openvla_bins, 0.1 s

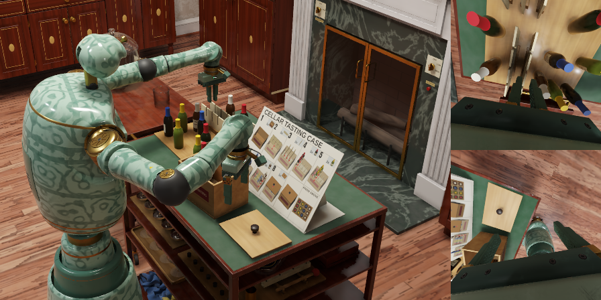R 33 118 1812, 0 86 52, -41 47 -78, 110. L -55 -218 2567, 0 86 50, -85 27 -46, 16. Base. Camera 2072, 0 -86 -51

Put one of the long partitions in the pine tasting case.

128 128 128 128 128 128 255 128 140 134 130 129 129 38 128 128 128
